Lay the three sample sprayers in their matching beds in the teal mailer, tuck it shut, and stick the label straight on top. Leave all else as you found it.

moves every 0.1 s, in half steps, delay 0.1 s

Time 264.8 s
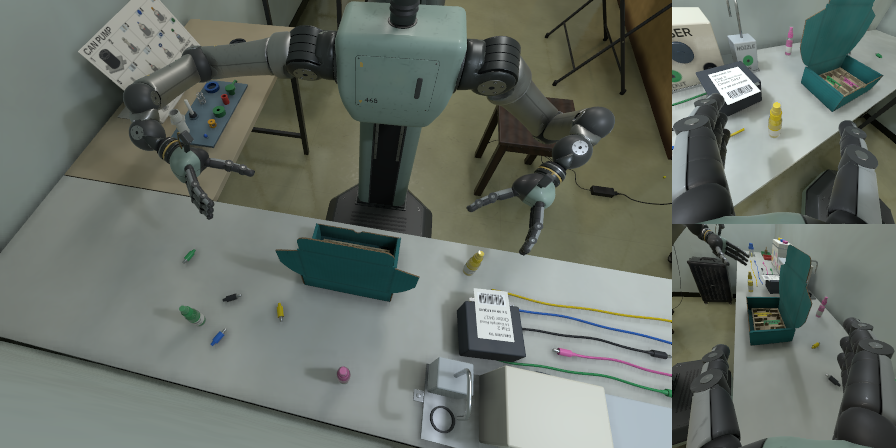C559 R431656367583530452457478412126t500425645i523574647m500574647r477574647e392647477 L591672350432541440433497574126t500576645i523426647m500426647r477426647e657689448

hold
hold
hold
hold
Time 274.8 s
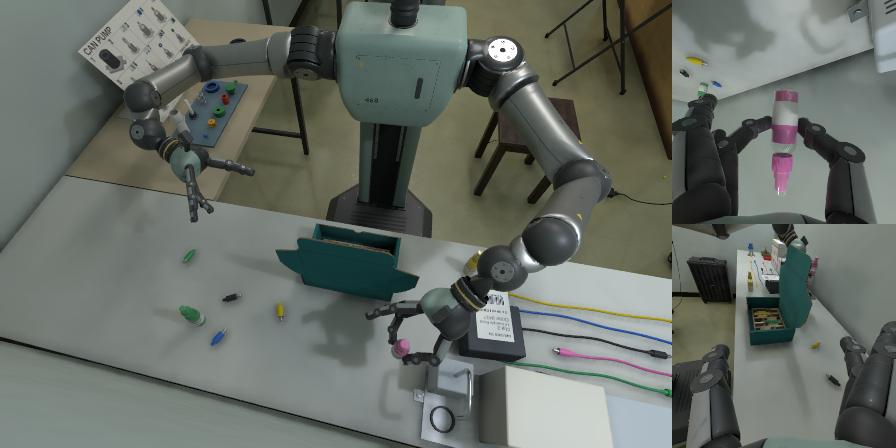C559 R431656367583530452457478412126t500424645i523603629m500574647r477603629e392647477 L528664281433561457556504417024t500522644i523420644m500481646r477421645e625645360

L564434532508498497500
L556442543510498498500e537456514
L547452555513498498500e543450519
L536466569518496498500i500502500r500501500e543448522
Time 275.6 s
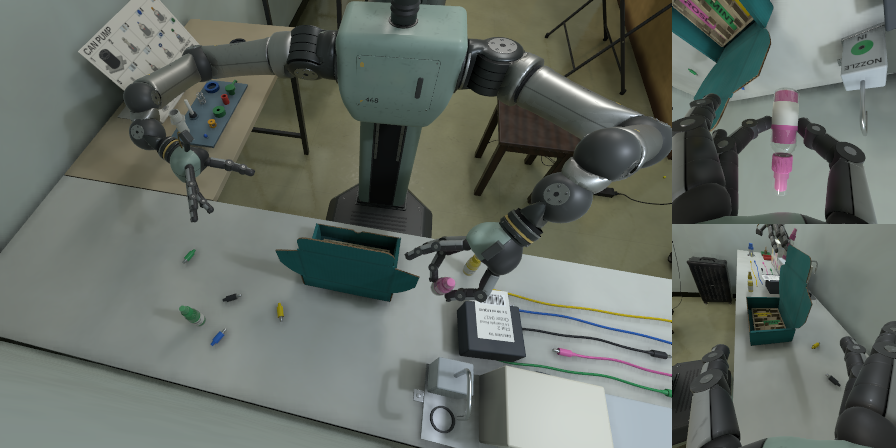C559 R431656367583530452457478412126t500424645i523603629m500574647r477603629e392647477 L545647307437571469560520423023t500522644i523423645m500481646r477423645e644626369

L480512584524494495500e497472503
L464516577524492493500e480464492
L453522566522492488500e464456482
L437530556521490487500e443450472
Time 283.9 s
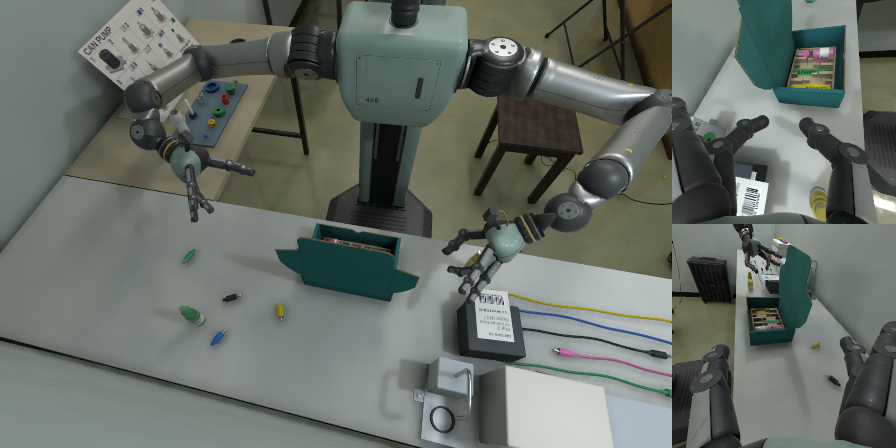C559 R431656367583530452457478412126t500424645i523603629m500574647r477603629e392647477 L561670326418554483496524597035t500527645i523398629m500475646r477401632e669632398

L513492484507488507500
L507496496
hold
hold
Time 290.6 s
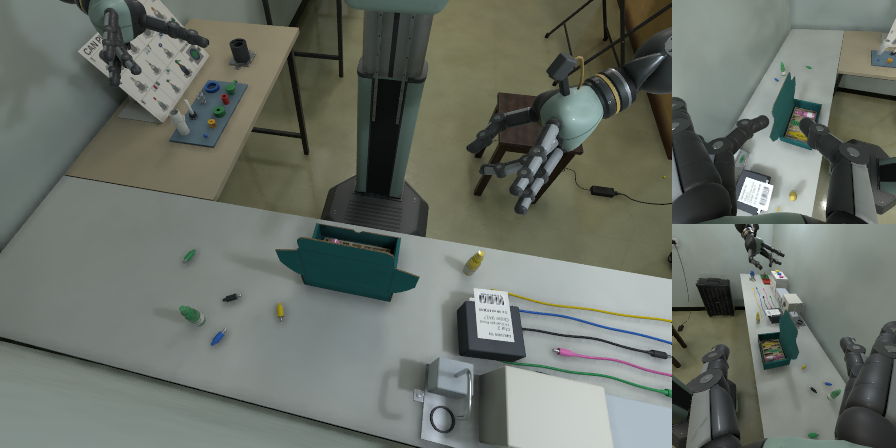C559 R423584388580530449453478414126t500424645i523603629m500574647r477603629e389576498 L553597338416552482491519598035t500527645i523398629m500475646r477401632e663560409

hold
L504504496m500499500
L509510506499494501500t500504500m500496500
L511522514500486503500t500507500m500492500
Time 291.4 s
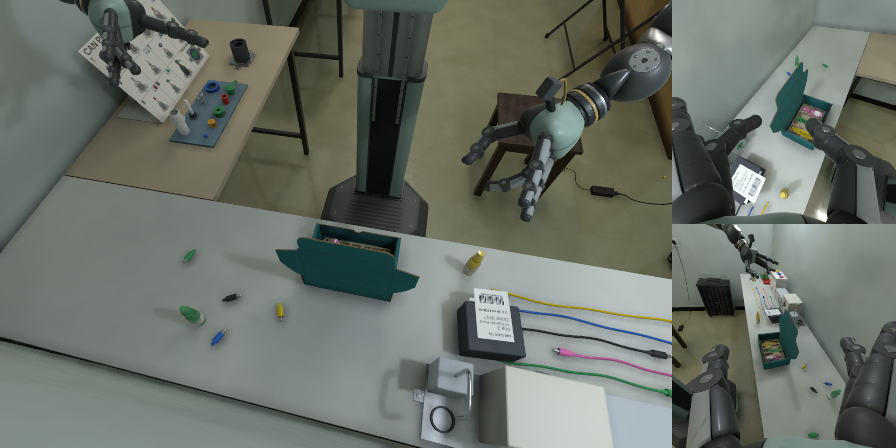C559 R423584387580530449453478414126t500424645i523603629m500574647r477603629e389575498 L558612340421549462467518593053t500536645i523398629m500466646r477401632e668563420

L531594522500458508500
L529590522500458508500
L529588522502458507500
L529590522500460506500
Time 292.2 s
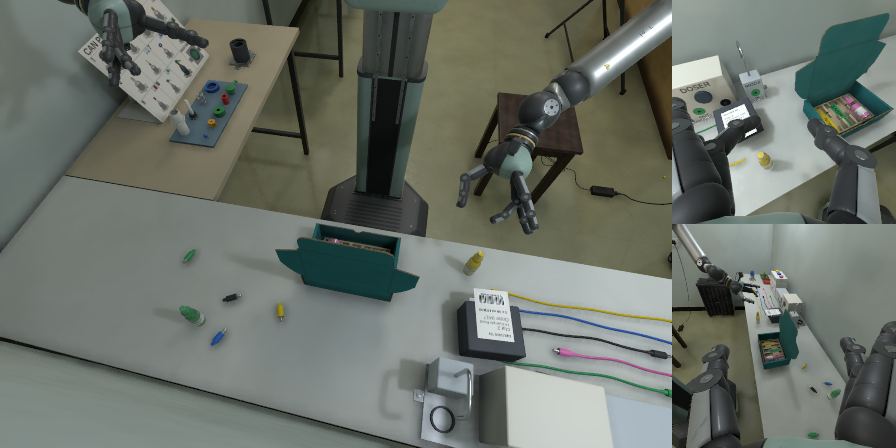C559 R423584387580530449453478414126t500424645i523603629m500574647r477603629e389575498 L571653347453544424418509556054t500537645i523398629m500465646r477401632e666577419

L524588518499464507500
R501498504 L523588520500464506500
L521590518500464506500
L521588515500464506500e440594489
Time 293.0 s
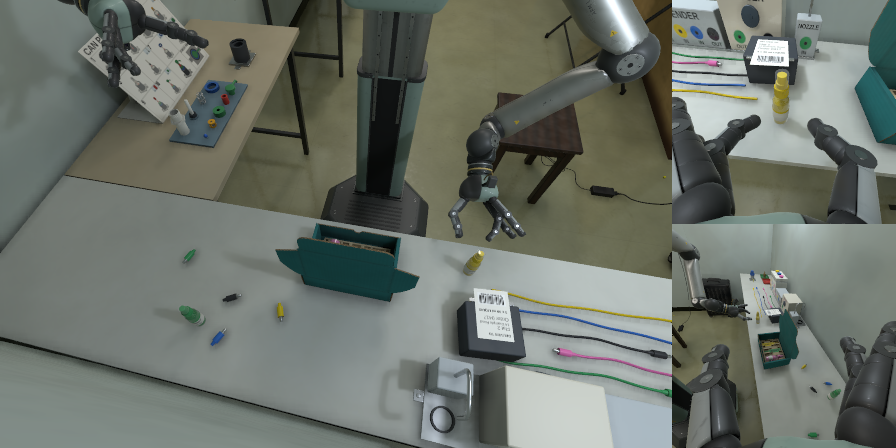C559 R423584387580530449453478414126t500424645i523603629m500574647r477603629e389575498 L581689353490543410401501512054t500537645i523398629m500465646r477401632e647610415

L506512503e492520514
L503504500500498500500
hold
hold
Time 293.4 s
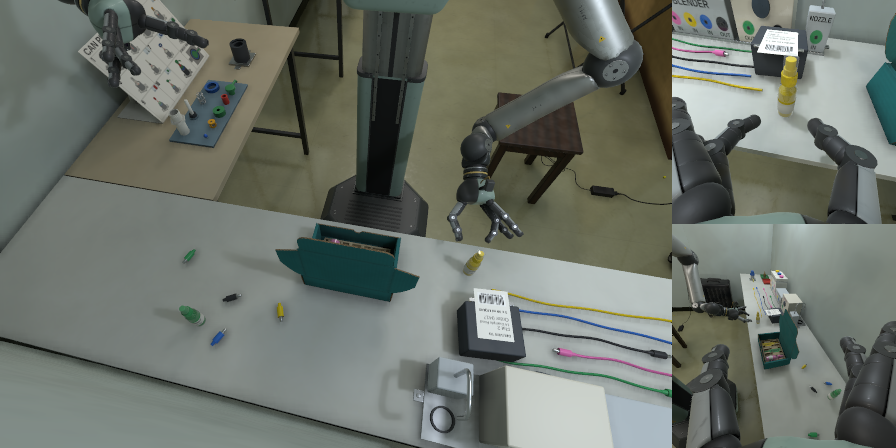C559 R423584387580530449453478414126t500424645i523603629m500574647r477603629e389575498 L582692354494543410400500507054t500537645i523398629m500465646r477401632e644616418

L501498501
hold
L501500499t500496500m500503500r500496497
L501502493t500495500m500505500
L500506483t500495500
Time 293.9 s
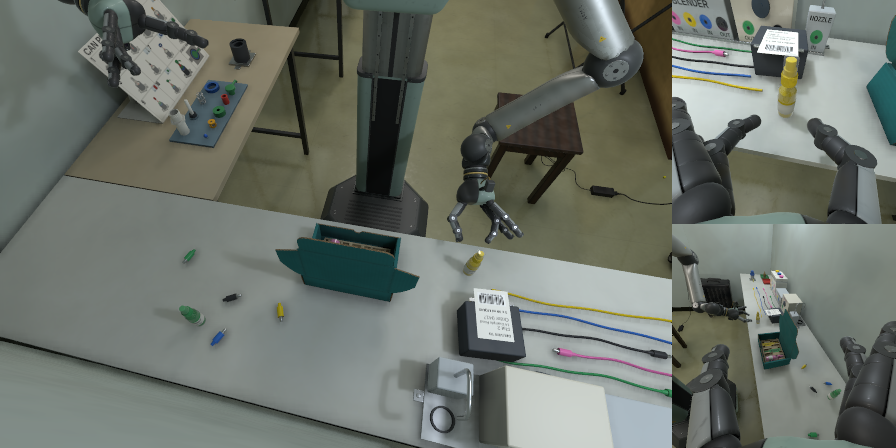C559 R423584387580530449453478414126t500424645i523603629m500574647r477603629e389575498 L582692353494543410400500507050t500535645i523398629m500467646r477399631e644616418

L498510473t500498500
L498514465t500493499i500503502m500509498r500501501
L498516462t500499500i500500499m500501500r500500499
L498516462t500494499i500501501m500508499r500501501
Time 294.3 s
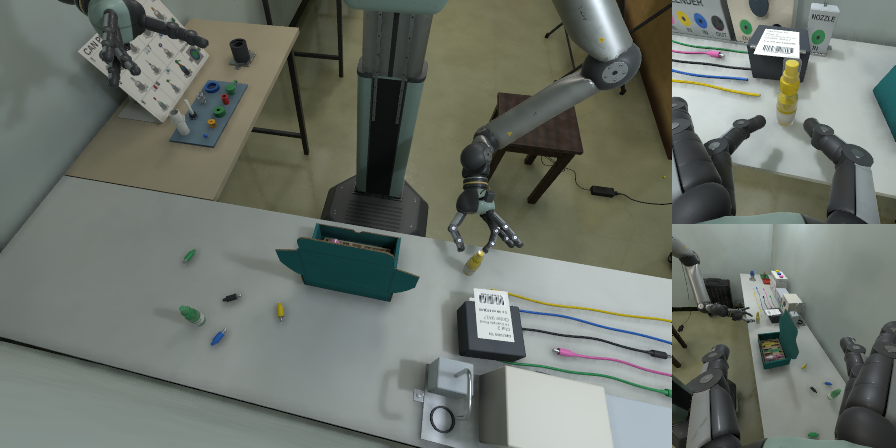C559 R423584387580530449453478414126t500424645i523603629m500574647r477603629e389575498 L582695347494543410400500507040t500531645i523399631m500473646r477398630e643616417

L498514462t500501500i500498498m500497501r500499499
L498510470500498500500r500497497e486500483
L498508482i500499499r500498498
L498504490r500498498
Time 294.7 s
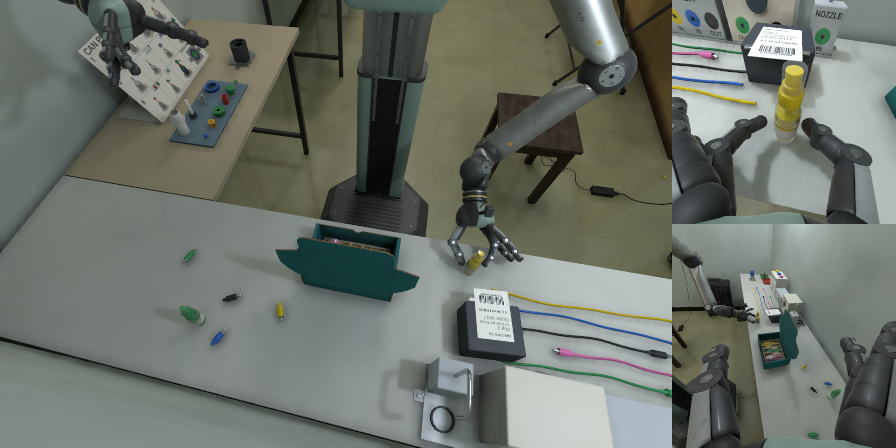C559 R423584387580530449453478414126t500424645i523603629m500574647r477603629e389575498 L581698339495543410400500506041t500530645i523398629m500472646r477399631e640617413

hold
Lr500497497
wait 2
Lt500497500m500503500r500498498
Lt500494500m500507500
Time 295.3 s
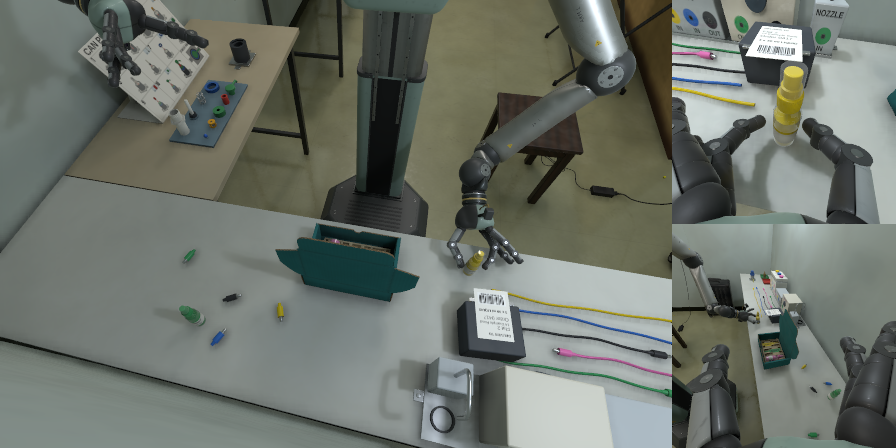C559 R423584387580530449453478414126t500424645i523603629m500574647r477603629e389575498 L581698338495543410400500506042t500531645i523397629m500471646r477400631e639617413

Lt500490500m500510500
Lt500495500m500504500
Lt500496499i500502502m500506498r500498498
Lt500492498i500504503m500513496r500501501
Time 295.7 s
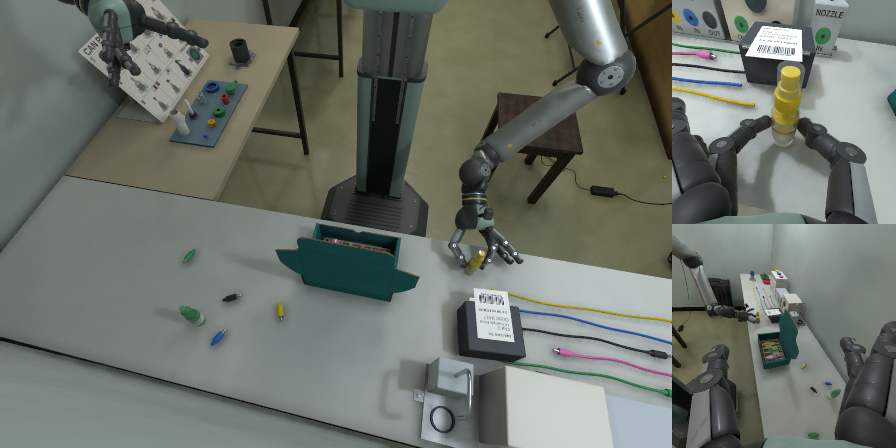C559 R423584387580530449453478414126t500424645i523603629m500574647r477603629e389575498 L581698338495543410400500506027t500524645i523398629m500479646r477400632e639617413

Lt500487496i500506505m500520493r500504503
Li500506505m500517494r500506505
L500490503t500487496i500506505m500517494r500507505
L497476503503500500500i500506505r500507505
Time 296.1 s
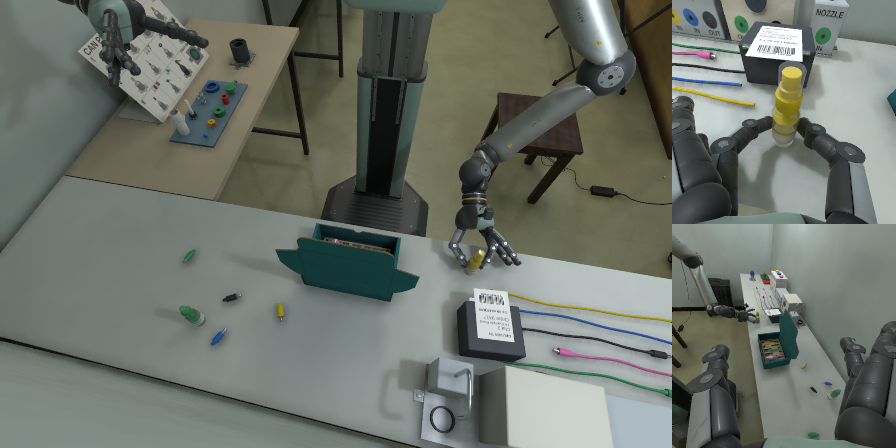C559 R423584387580530449453478414126t500424645i523603629m500574647r477603629e389575498 L580698338495543410400500506023t500522644i523404635m500481646r477406636e640617413

L479464505510498498500i500507504
L446456506523494494500t500488496i500507504r500506504
L421452507532486493500i500507504e473498465
L408456505534476491500i500507504e443516455
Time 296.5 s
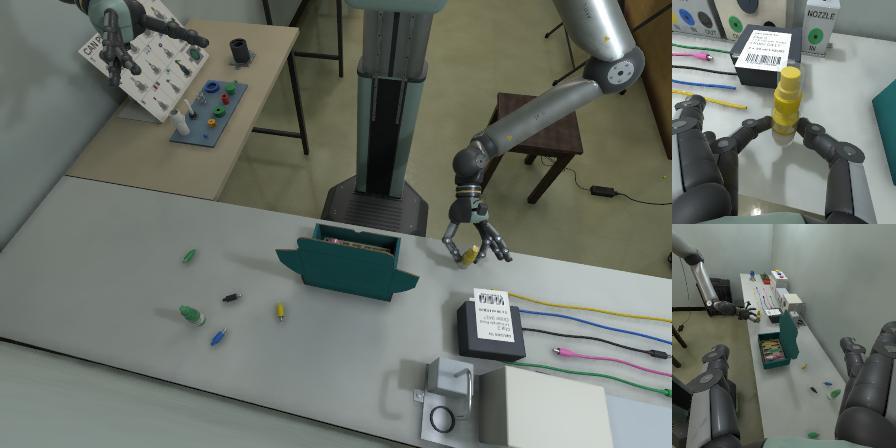C559 R423584387580530449453478414126t500424645i523603629m500574647r477603629e389575498 L573690339499554416400502503023t500522644i523412639m500481646r477412640e641614411

L404462507534474491500e422534466
L402464505537476491500i500506503e412548484
L405468508538484492500i500506503
L407470510541492492500
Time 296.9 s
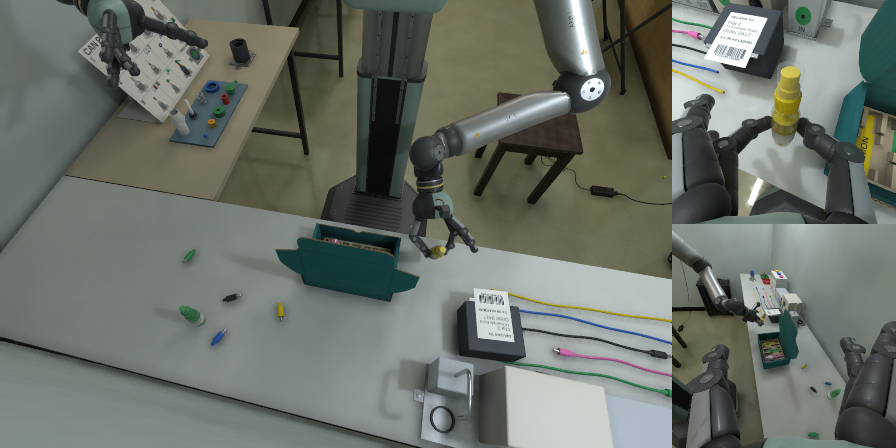C559 R423585387580530449453478414126t500424645i523603629m500574647r477603629e389575498 L549682340517576437402511486023t500522644i523419643m500481646r477414642e620624405

L410474512542502494500
L410478512544512495500
L410482510544518498500
L418490507541516498500
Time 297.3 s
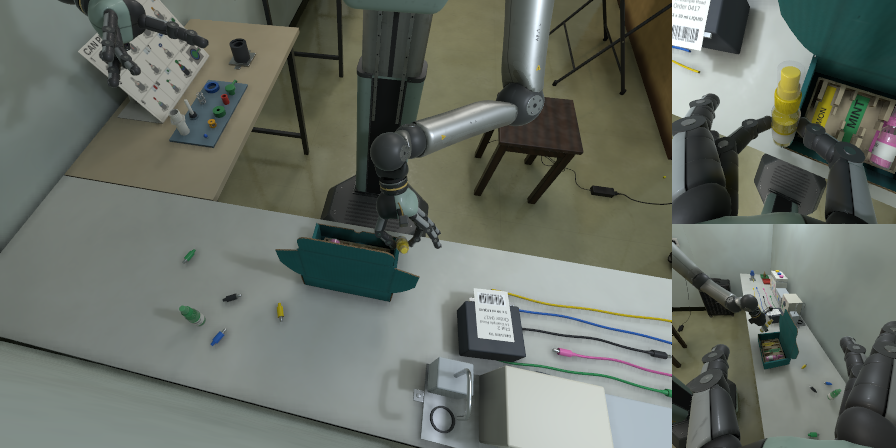C559 R423584387580530449453478414126t500424645i523603629m500574647r477603629e389575498 L531678343518590461402518496023t500522644i523422645m500481646r477414642e601633409

L441504501531512497500
L465522496520508497500
L487534493511504500500
L497528494504500501500
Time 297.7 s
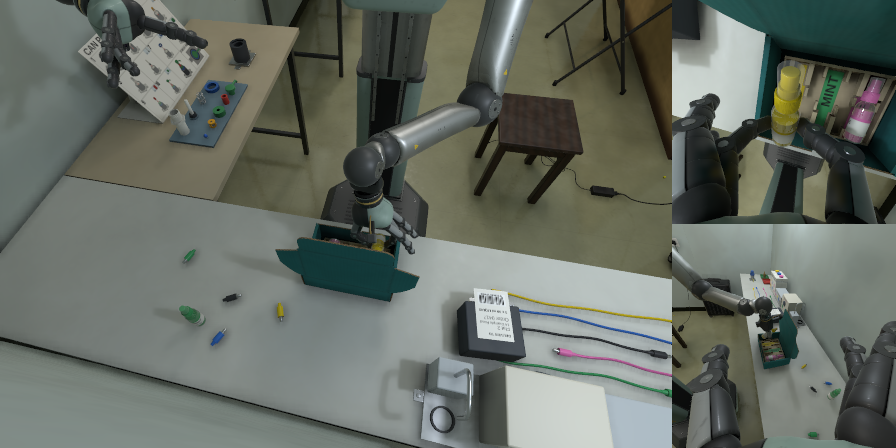C559 R423584387581530449453478414126t500424645i523603629m500574647r477603629e389575498 L519683343517597481402519508023t500522644i523422645m500481646r477414642e577635411

L500516497
L501504499500500500500
hold
L501498501
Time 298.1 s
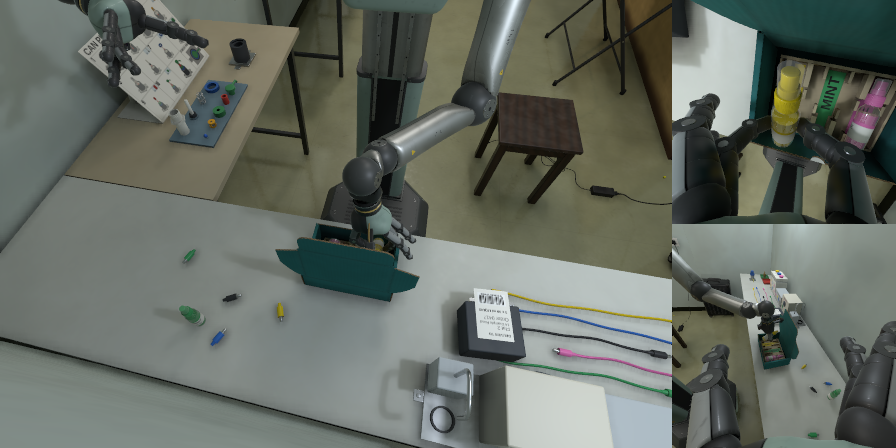C559 R423584387580530449453478414126t500424645i523603629m500574647r477603629e389575498 L519685342517597482402519508023t500522644i523422645m500481646r477414642e576635412

hold
L504502501
L503508500499498499500
L503518500499496496500
L501530501499494496500
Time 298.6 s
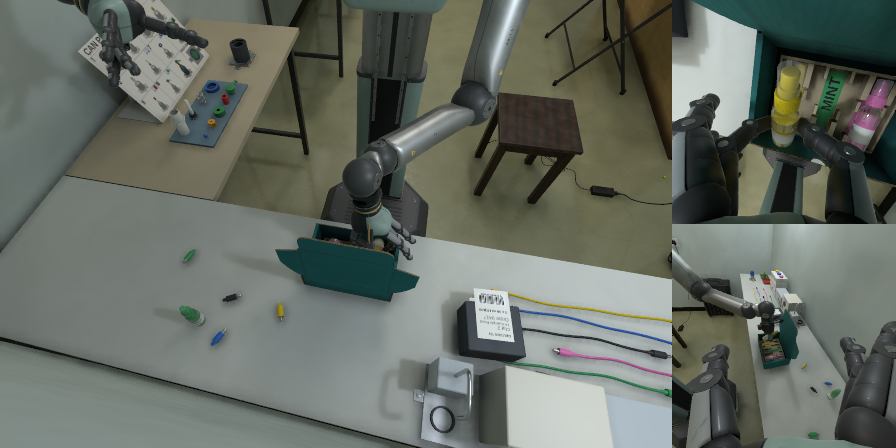C559 R423584387580530449453478414126t500424645i523603629m500574647r477603629e389575498 L519687342518596481402520507023t500522644i523422645m500481646r477414642e575635411

L503538500498494493500
L503540500498494493500
L501538501498498493500
L503530506498504493500
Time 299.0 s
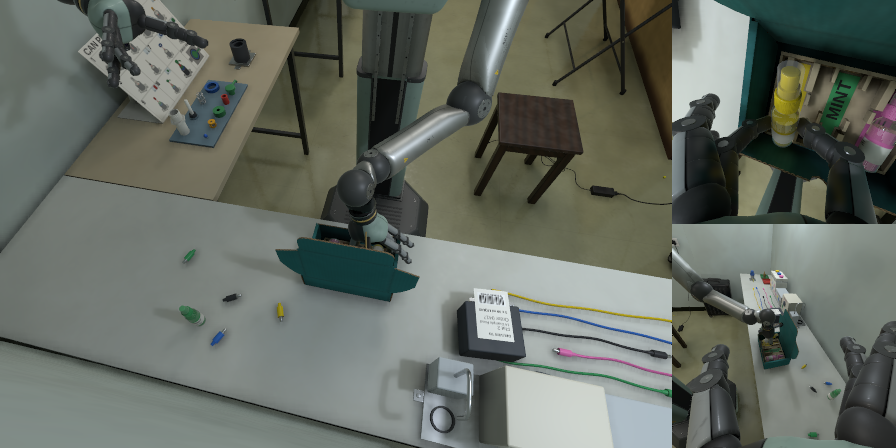C559 R423584387580530449453478414126t500424645i523603629m500574647r477603629e389575498 L519695342524595482403525503023t500522644i523422645m500481646r477414642e571634411

L504520507498508493500
L504516510501512493500
L504514510501516493500
L503510506501516496500
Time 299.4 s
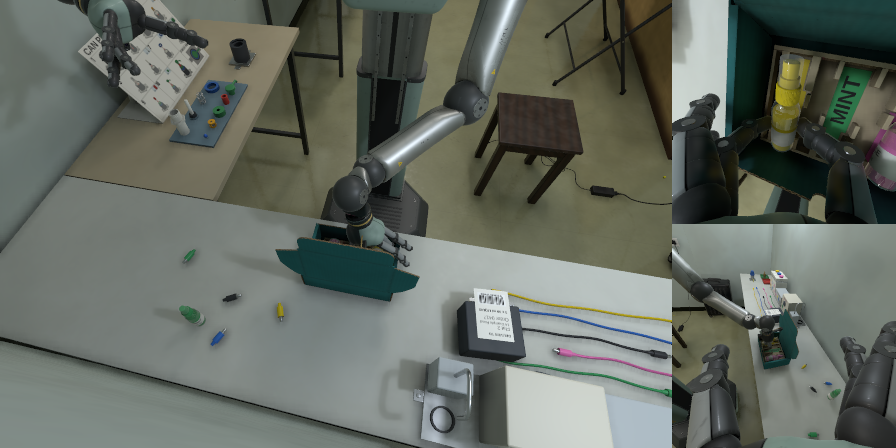C559 R423584387580530449453478414126t500424645i523603629m500574647r477603629e389575498 L519700343528594480405531510023t500522644i523422645m500481646r477414642e571634411

L503506503501514499500
L504504501501510499500
hold
hold
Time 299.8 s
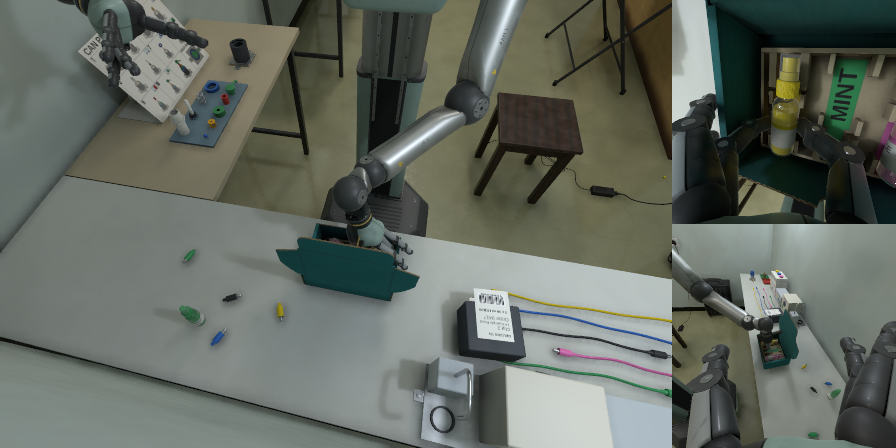C559 R423584387580530449453478414126t500424645i523603629m500574647r477603629e389575498 L519701343528593478407532518023t500522644i523422645m500481646r477414642e572634411

Lt500491497m500514495
Lt500497499m500505499
Lt500501500m500499500
hold
Lt500501500
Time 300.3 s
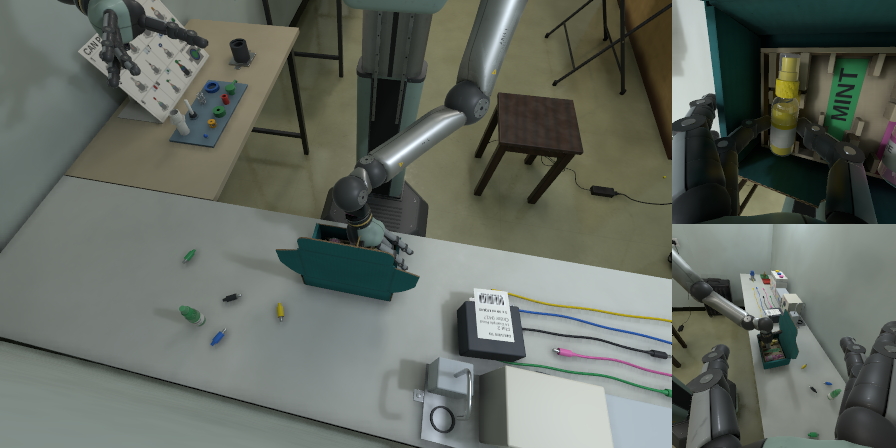C559 R423584387581530449453478414126t500424645i523603629m500574647r477603629e389575498 L519701343528593478407532519025t500522644i523422645m500479646r477414642e572634411

Lt500502500m500500499
Lt500504500m500498499
Lt500505500
hold
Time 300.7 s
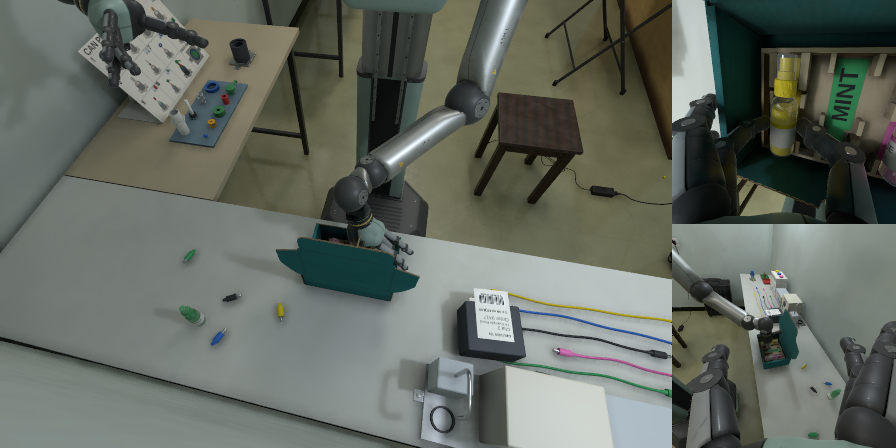C559 R423584387581530449453478414126t500424645i523603629m500574647r477603629e389575498 L519701343528593478407532518028t500523644i523422645m500477646r477414642e572634411

Lt500505501
L500498503t500505501
L499488504t500506501
L499474504
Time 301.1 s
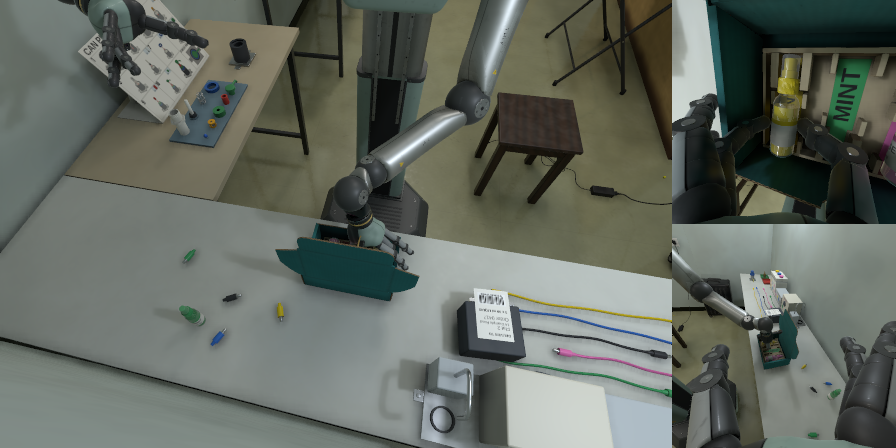C559 R423584387581530449453478414126t500424645i523603629m500574647r477603629e389575498 L519700343528593478407532519032t500526644i523422645m500476645r477414642e572634411

L496450504
L496430507t500499501i500489494m500499501r500493495
L496420507i500486492r500488491
L496424504i500486492m500499501r500487491
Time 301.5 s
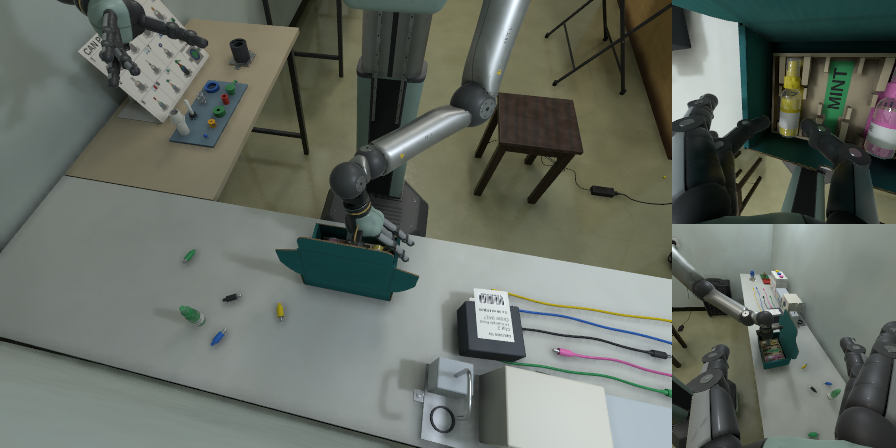C559 R423584387581530449453478414126t500424645i523603629m500574647r477603629e389575498 L518687344528593478407532519035t500528645i523414641m500475646r477409638e575633408

L497442503t500499500i500488492r500490492
L500464503i500490493r500493495
L500484503i500492494
Li500494495r500498498
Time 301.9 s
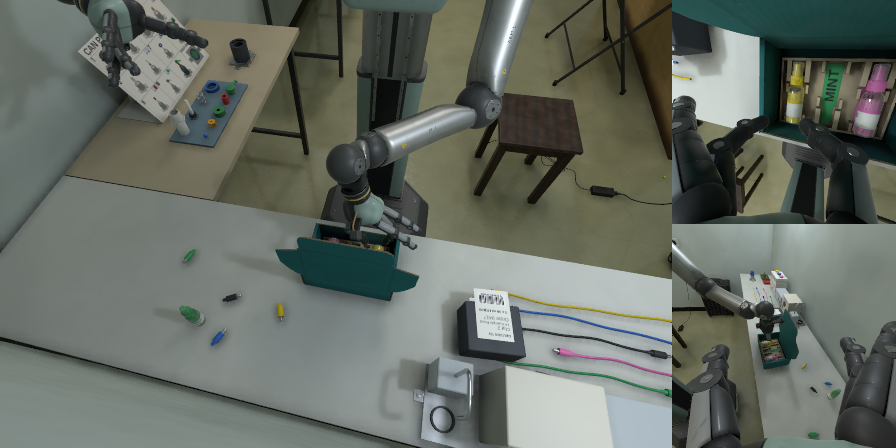C559 R423584387581530449453478414126t500424645i523603629m500574647r477603629e389575498 L517678345528593478407532519034t500527645i523402633m500475647r477398630e576631405

L503498503
Lr500498498
R503500500t500502500m500499500 L503496503t500498500m500502500
R501510496500504500500t500505500m500495500 L504476513r500497497
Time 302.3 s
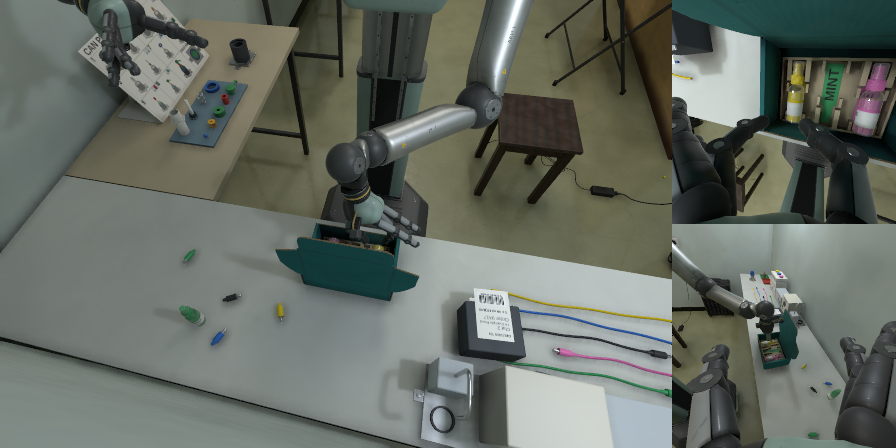C559 R423584387580530449453478414126t500424645i523603629m500574647r477603629e389575498 L517678345528593478407533519034t500527645i523398629m500475647r477400632e576631405

R498526487503508500500t500508500m500492500 L510460518497504503500t500494499i500502502m500509498r500499499
R494552475506516500500t500510500m500490500 L521478510486516511500t500498500i500499500m500502500r500497497
R490572462507522498500t500510500m500490500 L532510495475528517500t500495499i500501501m500507498r500497498
R490580456507524498500t500509500m500489500 L538530487469534520500t500500501i500499499m500498501r500496496
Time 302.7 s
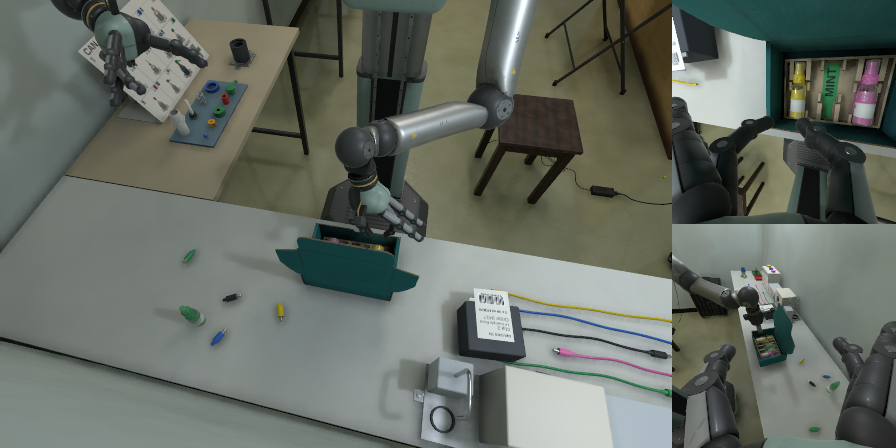C559 R421593382576531443446481418112t500434645i523603629m500564647r477603629e390577498 L520674346521593469407529524025t500523645i523397629m500480646r477401632e583632406

R488588452508528500500t500507499m500489499 L539538483465538524500t500501500
R485590452508528500500t500506499m500489499e496498487 L539538480466540526500i500496497r500498498
R484588454510528498500t500506500m500490500 L538532478468540524500t500501500e571530611
R485584455508526500500t500507500m500489500 L541522478472538523500i500498498m500499500e557522608
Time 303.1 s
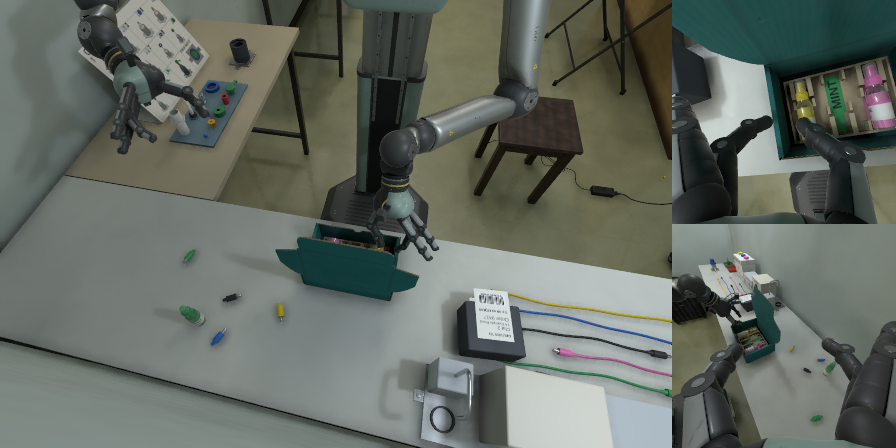C559 R418616369563535431429488430089t500443645i523603629m500549646r477603629e389578496 L528682341489581443414522546027t500524645i523398630m500479647r477397629e607640427

R487578456508524500500t500508500m500489500 L544510475475536523500
R484578456508526500500t500509500m500489500e504538470 L549496473478534520500
R482582452508528500500t500509500m500495500e515576470 L558484470480536520500
R488586449508526500500t500509500m500496500e522586463 L562468468485540521500e569472492
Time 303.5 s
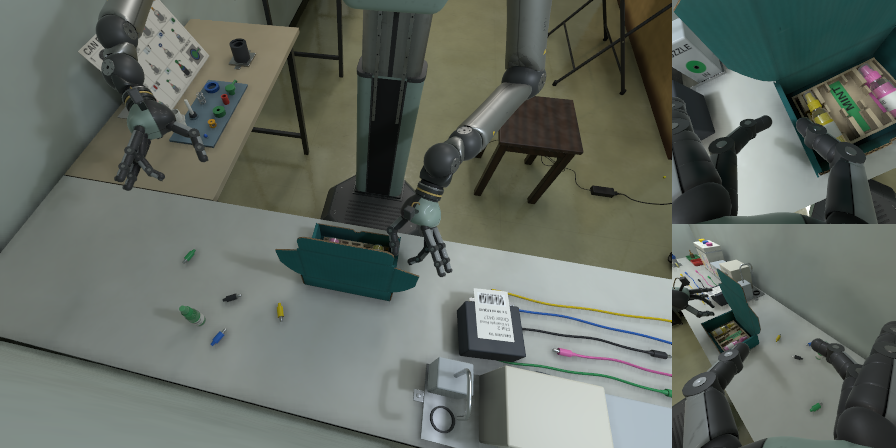C559 R413634359549540423418493444069t500451645i523603629m500538646r477603629e390585489 L538681334462567436426520565028t500524645i523397629m500478647r477397629e618640441

R488588446508526500500t500509500e526582459 L569454467489542520500e576460465
R488586446508526500500t500509500 L572440464492540517500e573450445
R487586448510526501500t500502499m500492499 L570432462496540516500
R485586449510526501500m500499500 L570430462497538514500
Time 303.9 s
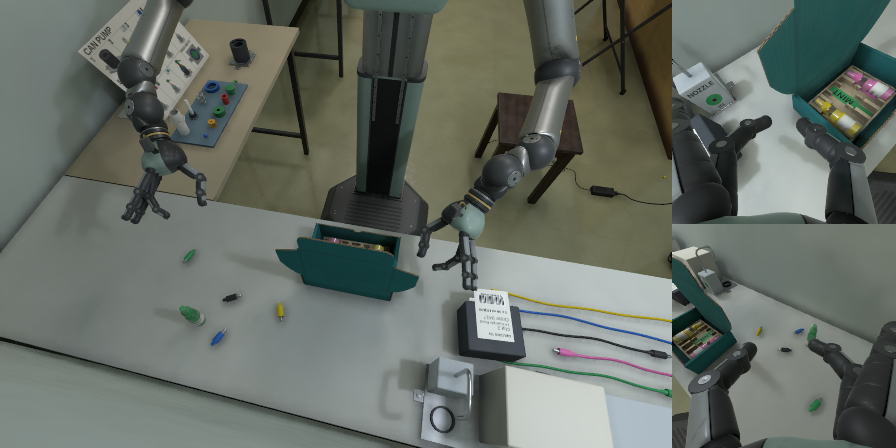C559 R410654347534545418408497460057t500460645i523603629m500535646r477603629e396602480 L552668327436556448447517583028t500524645i523397629m500478647r477397629e634630431

R485584449508524500500t500502500 L563436467496536513500
R485584449508524500500t500503500 L546450475496526510500
R484586448510526501500 L528468486499516507500
R482582449510526501500 L511486494
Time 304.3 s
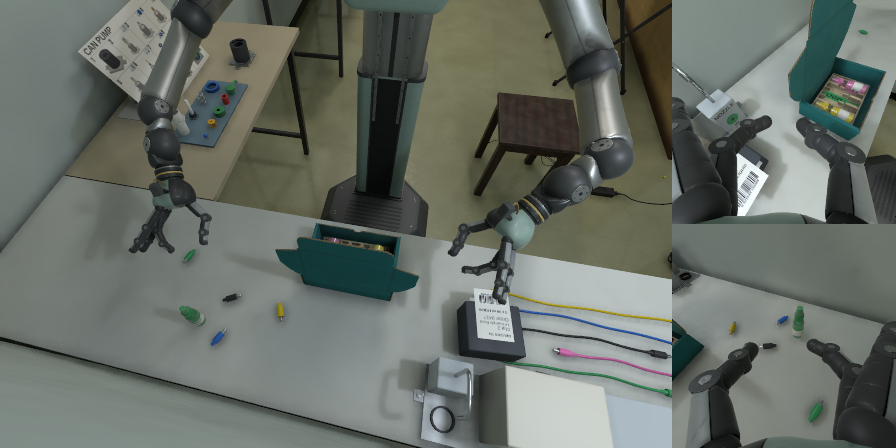C559 R407673335519551416403499477056t500461645i523603629m500535646r477603629e405614467 L562658322423550461464516592028t500524645i523397629m500478647r477397629e640621421

R484580451508524500500
R488564461506520500500t500501500 L501498501
R491540475504514501500
R494520489
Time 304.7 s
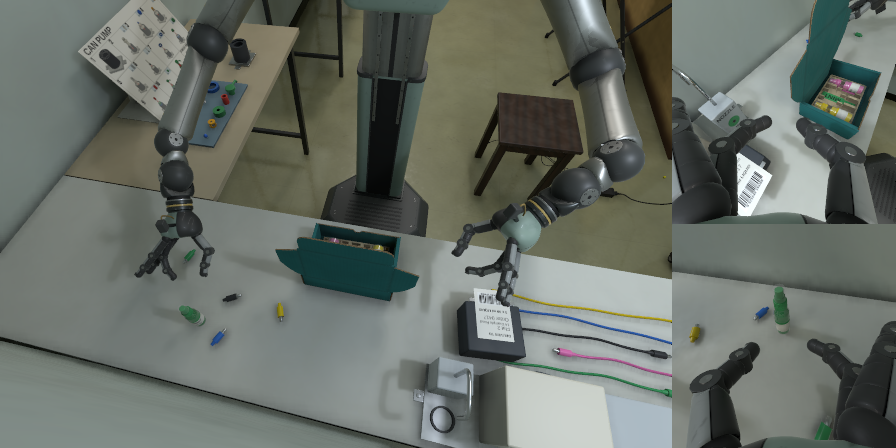C559 R404687326509555417401500490055t500462645i523603629m500535646r477603629e413620457 L562658321422550462464516592028t500524645i523397629m500478647r477397629e640621421

R499504499
hold
hold
hold
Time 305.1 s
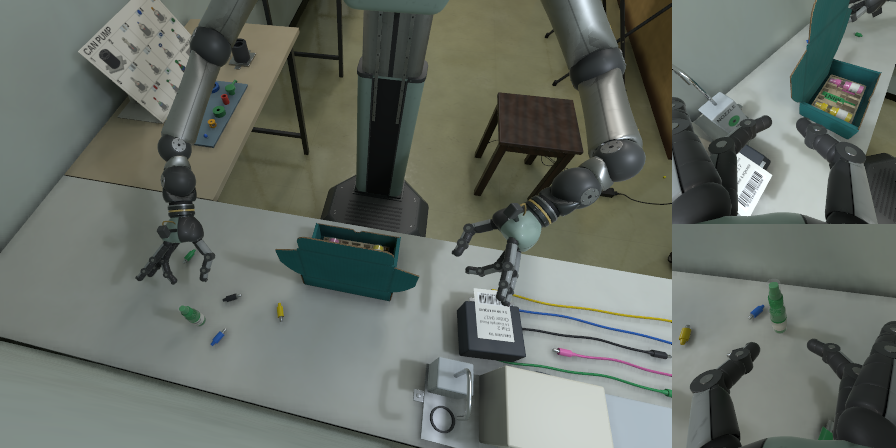C559 R404689325507556417400499491055t500462645i523603629m500535646r477603629e415621454 L562657322422550461464516592028t500524645i523397629m500478647r477397629e640621421

hold
hold
R499496504
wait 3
Re494492494
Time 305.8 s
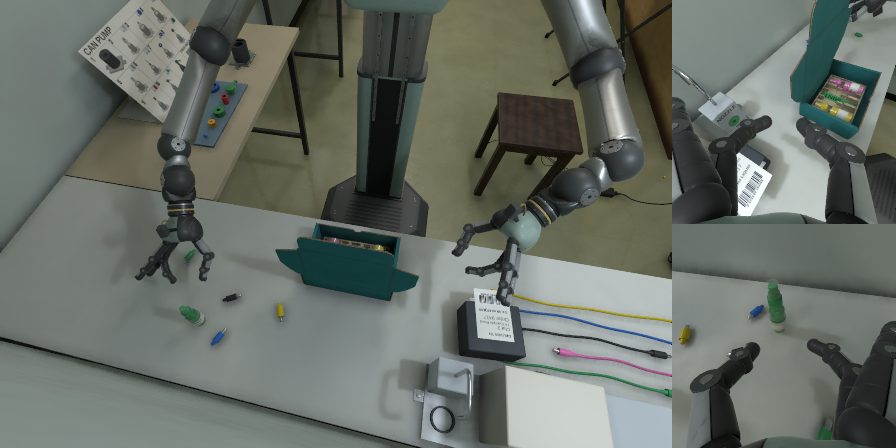C559 R404688325507556417400499491055t500462645i523603629m500535646r477603629e415621455 L562657321422550461464516592028t500524645i523397629m500478647r477397629e640621421

Re487484493
R500496503e484480493
Re483480492
Re484480490
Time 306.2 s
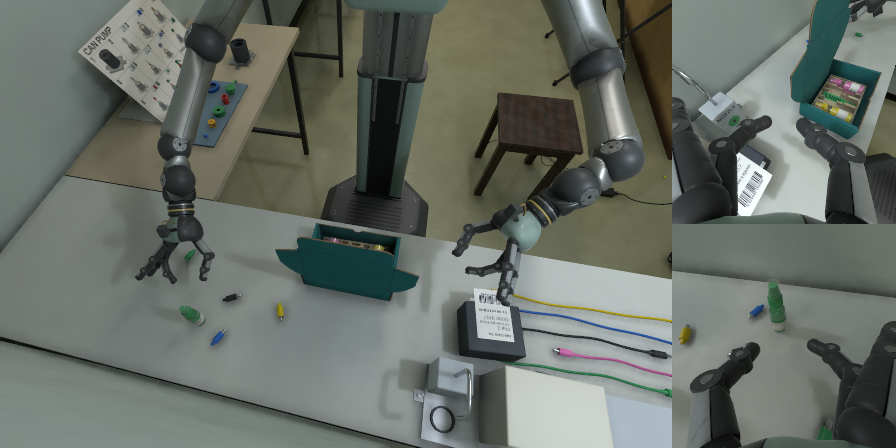C559 R404688325507556417400499491055t500462645i523603629m500535646r477603629e411617454 L562657321422550461464516592028t500524645i523397629m500478647r477397629e640621421

R501500501t500502500m500498500e489484489
R501502496t500505500m500495500e498492484
R503506489
R505510477501502499500t500505500
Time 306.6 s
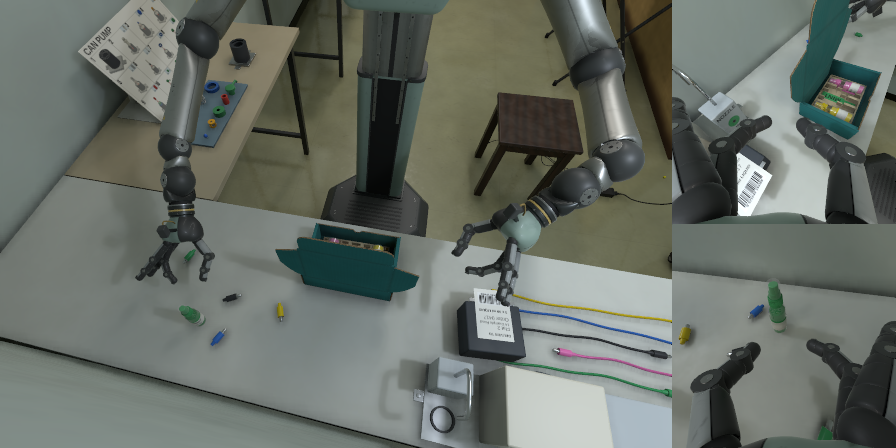C559 R404689324507556417400499491050t500465645i523603629m500532646r477603629e410615452 L562658321422550461464516592028t500524645i523397629m500478647r477397629e640621421

R508516469t500504499m500494499
R508520463500500500500t500513497i500497503m500480495r500497503
R509524462t500502500i500499500m500498500r500499500
R509522462t500499501i500500499m500505502r500500499
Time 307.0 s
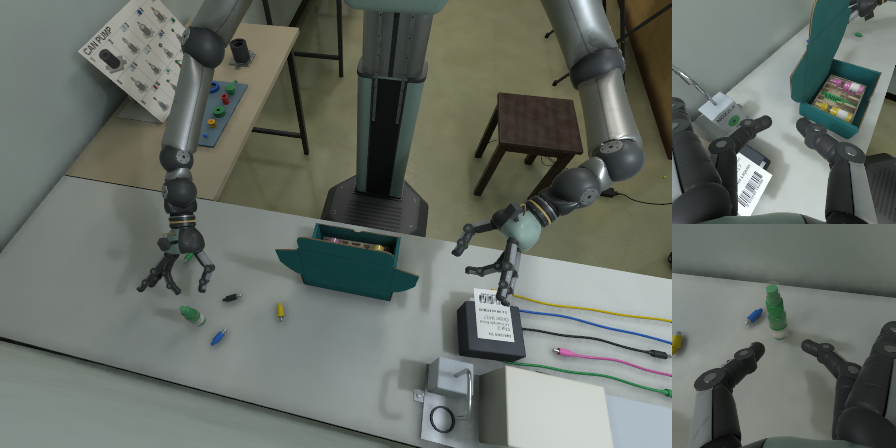C559 R405693317507556417400500492030t500472644i523602630m500520644r477602630e417616441 L562658321423550461464516592028t500524645i523397629m500478647r477397629e640621421

R508520463i500502498m500510502r500502498
R508520466
R510520470501502499500m500502500
R510520484501504499500e561478429
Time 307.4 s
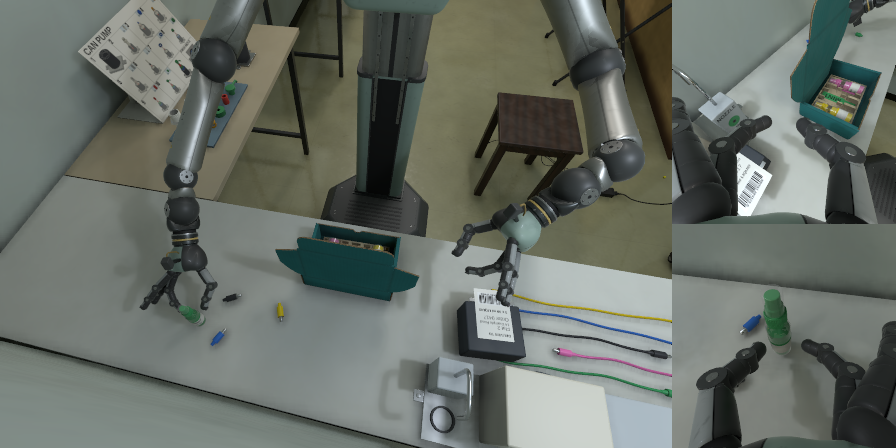C559 R407699308507556417400500492041t500470645i523603629m500529646r477603629e430613424 L562657321423550461464516592028t500524645i523397629m500478647r477397629e640621421

R506512494e545488460
R499494499499500501500e531496474
R500486497499498501500e520496486
Re508500494
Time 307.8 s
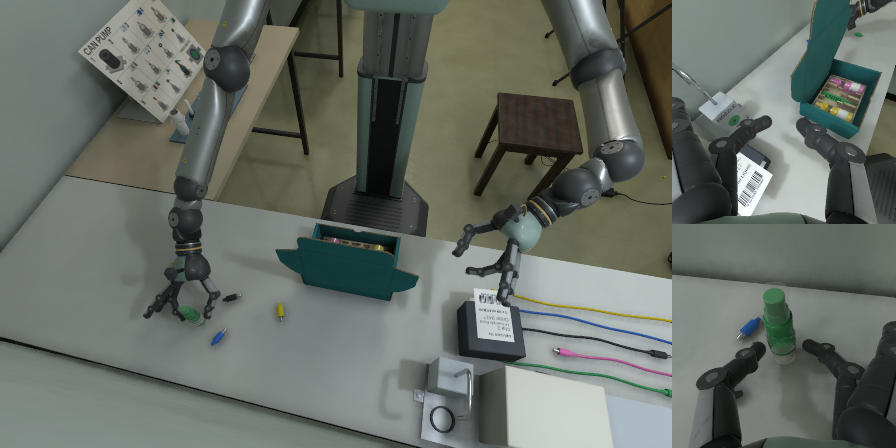C559 R408700306507556417400501492042t500469645i523603629m500529646r477603629e435612418 L562658321422550461464516592028t500524645i523397629m500478647r477397629e640621421

R502498507e504502499
Re503500500
hold
Rt500502500m500499500
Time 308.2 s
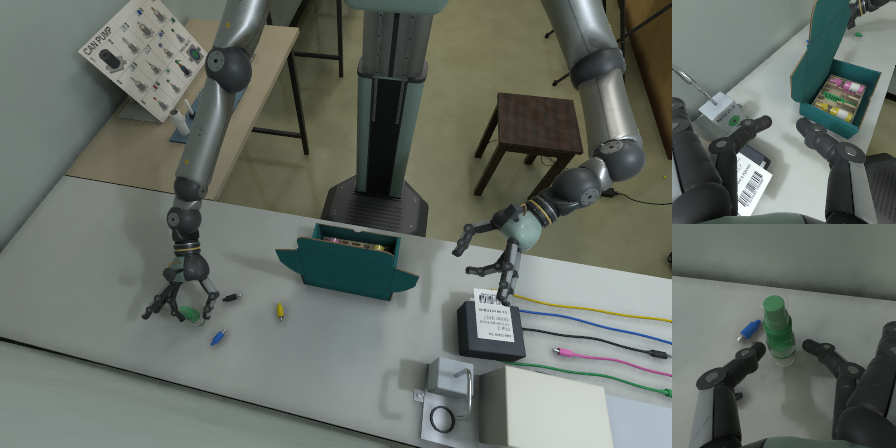C559 R408700305507556418400500492042t500469645i523603629m500529646r477603629e436612418 L562658321422550461464516592028t500524645i523397629m500478647r477397629e640621421

Rt500505500m500495500
Rt500509500m500492500
Rt500511500m500489500
Rt500503499i500499501m500497499r500499501
